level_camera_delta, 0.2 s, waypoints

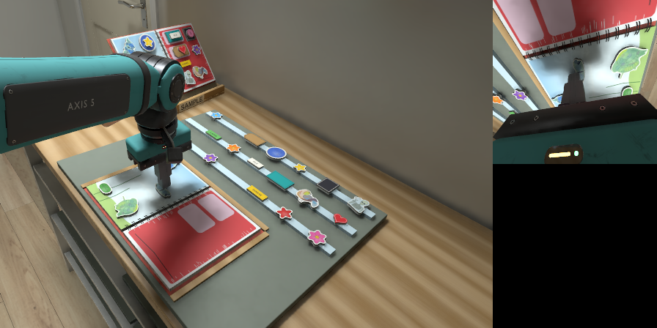R -131 446 537, 0 100 9, -74 7 -67, 0. Camera 492, 5 59 81, 100 -9 0

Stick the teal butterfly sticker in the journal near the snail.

R500505500500500500501
